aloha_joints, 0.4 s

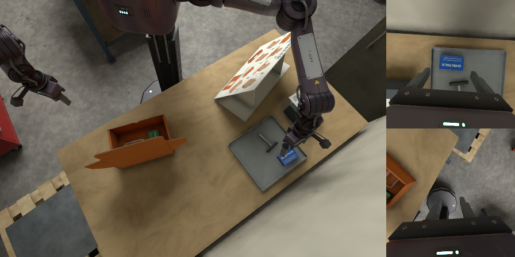R joints 119 58 -121 114 -79 11 153, 433 -273 1072, 0 0 -100, -18 -98 0, 45. L joints 98 81 -119 65 -55 2 117, 459 679 972, 23 20 -95, 64 -77 0, 100. Torso joints 830. Base. Camera 713 288 1786, -32 -4 -95, -15 99 1
[1.705, 1.406, -2.070, 1.132, -0.961, 0.030, 2.046, 0.91, 2.081, 1.018, -2.112, 1.996, -1.373, 0.198, 2.676, 0.41, 0.830, 0.000, 0.000, 0.000]

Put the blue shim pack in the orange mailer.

[1.508, 1.272, -2.091, 0.966, -0.783, 0.146, 2.106, 0.91, 2.082, 1.020, -2.112, 1.997, -1.374, 0.197, 2.676, 0.41, 0.830, 0.000, 0.000, 0.000]
